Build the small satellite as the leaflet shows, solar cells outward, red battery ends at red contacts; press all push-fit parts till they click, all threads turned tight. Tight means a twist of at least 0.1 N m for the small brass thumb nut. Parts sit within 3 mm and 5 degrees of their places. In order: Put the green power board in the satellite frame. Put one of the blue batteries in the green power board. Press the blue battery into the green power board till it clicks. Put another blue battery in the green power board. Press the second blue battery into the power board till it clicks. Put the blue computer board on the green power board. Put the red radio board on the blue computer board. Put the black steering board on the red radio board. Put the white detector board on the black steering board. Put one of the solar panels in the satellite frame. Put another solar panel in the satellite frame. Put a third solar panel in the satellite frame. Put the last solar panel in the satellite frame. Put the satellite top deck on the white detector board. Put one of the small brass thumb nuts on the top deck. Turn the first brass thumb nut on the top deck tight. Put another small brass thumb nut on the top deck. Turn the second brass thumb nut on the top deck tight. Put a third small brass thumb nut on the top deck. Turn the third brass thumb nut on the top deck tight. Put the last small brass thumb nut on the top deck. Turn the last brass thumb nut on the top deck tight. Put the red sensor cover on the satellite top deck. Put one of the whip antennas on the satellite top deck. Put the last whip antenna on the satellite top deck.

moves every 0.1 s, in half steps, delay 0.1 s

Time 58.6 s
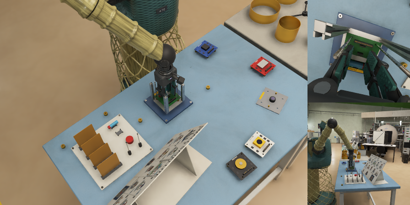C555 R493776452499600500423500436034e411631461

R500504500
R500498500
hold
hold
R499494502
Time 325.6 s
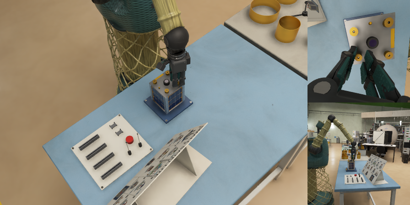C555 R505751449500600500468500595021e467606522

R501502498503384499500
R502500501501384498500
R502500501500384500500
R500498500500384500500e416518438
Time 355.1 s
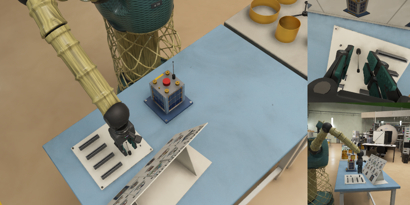C555 R453775388500600500423500436034e394644463

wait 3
R502512501
R502526501
R502538501
R502538501
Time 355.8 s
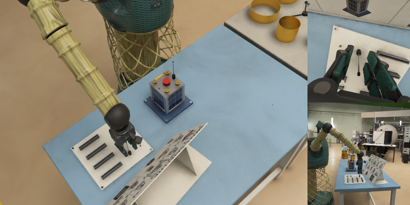C555 R453778389500600500423500436034e395645462

R502534501
R502526501
R500514500
hold
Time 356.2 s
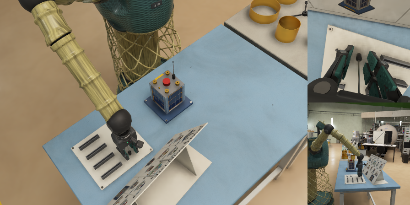C555 R453786389500600501423500436034e397649459

hold
R501498503500500500466
hold
hold
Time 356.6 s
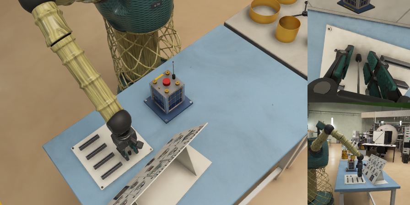C555 R453786389500600500423500436034e397649459

hold
hold
hold
hold
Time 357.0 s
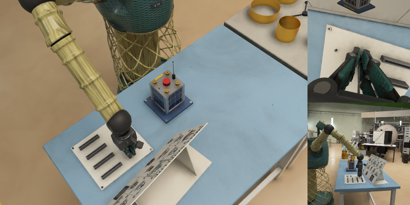C555 R453786389500600500423500436007e397649460

hold
R502476501e492490509
R502448504e485476519
R507414514e485458533
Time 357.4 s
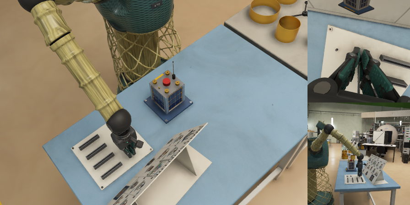C555 R453783389500600500423500436007e396648460

R517396528e487444544
R534396553e496436553
R549408577e505432557
R558428595e515434556
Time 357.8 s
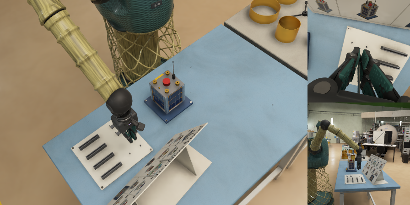C555 R458763397500600500423500436007e393637469

R563442606e520438555
R565452610e526444554
R567454611e526446554
R567454608e527450552
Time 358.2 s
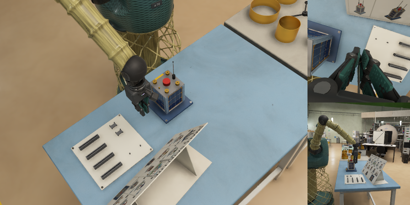C555 R471750419500600500423500436007e397623482

R564456604e527456550
R556470592e525466541
R546488575e527476528
R529514546e523492509
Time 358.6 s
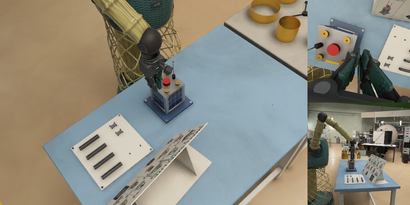C555 R484743440500600500423499436007e404613493

R513532523e521504490
R504526508e511506488
R502510501e503502495
Re500502500
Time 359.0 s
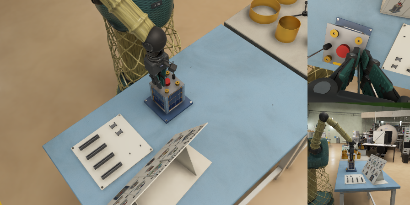C555 R486747444500600501423500436007e408612493

hold
hold
R499502502
R499504504
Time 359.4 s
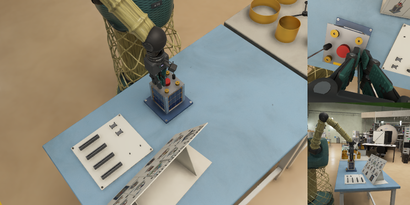C555 R486747445500600501423500436007e408612493

R499506504
R500508500
R500510500
R500512500
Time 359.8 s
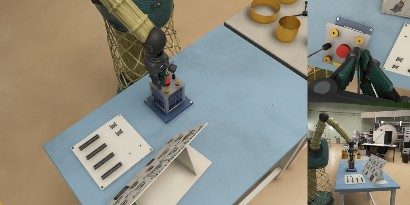C555 R486749445500600501423500436007e409612493

R502512501
R502512501
R500512500
R501514503500500500500
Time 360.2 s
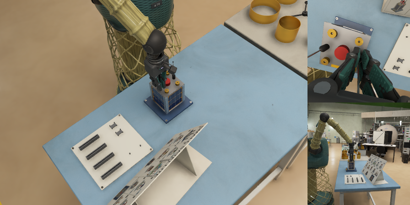C555 R486752445500600500423500436007e411613492

R502494501
hold
hold
hold
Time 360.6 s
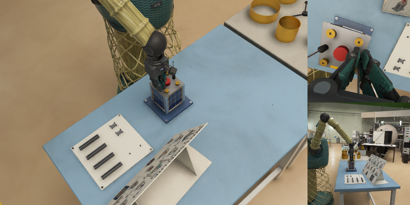C555 R486752445500600500423500436007e411613492

hold
hold
R501498503
hold
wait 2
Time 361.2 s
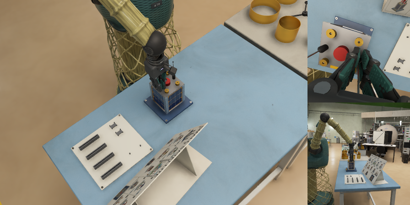C555 R486752445500600500423500436007e411613492

R502500501
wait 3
R500500500500500500512
hold
hold
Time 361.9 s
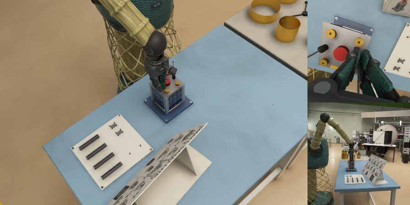C555 R486752445500600500423500436008e411613492

hold
hold
hold
R501474503
R501448503
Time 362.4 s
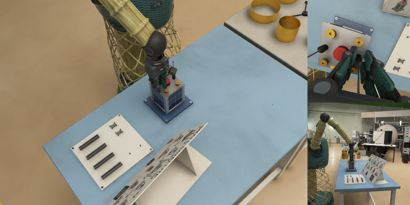C555 R486750445500600500423500436019e410612493

R501424503
R501410503e462480537
R501408503e461482536
R499414504e465484537
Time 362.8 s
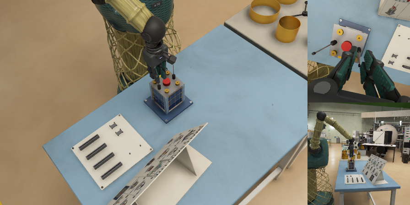C555 R486732445500600500423500436019e402608501

R489432517e464486538
R477450530
R462466545
R456478554e445490545
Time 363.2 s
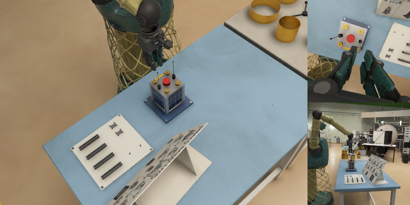C555 R483721450500600500423500436019e396606507

R462488549e432510519
R473492532e422532486
R485498514e445530477
Re479514488
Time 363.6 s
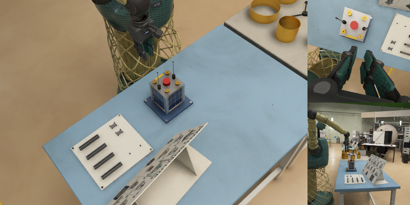C555 R475719458500600500423500436019e379609511

hold
hold
hold
hold
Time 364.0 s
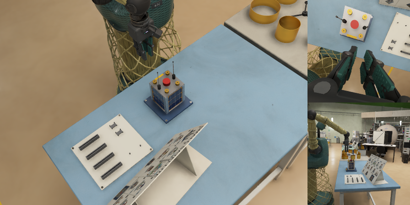C555 R475718459500600500423500436019e379609510

R499500497
R500500500
R500500500
hold
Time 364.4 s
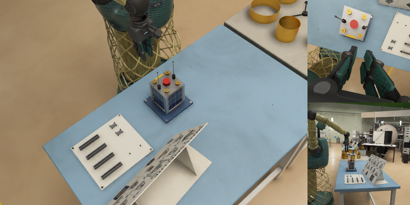C555 R475719458500600500423500436019e379610510

hold
hold
hold
hold
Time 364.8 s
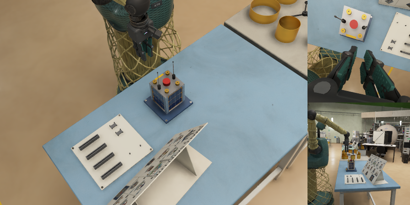C555 R475719458500600500423500436019e379610510

hold
hold
hold
hold
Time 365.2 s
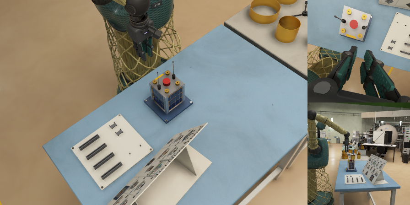C555 R475719458500600500423500436019e379610510

done
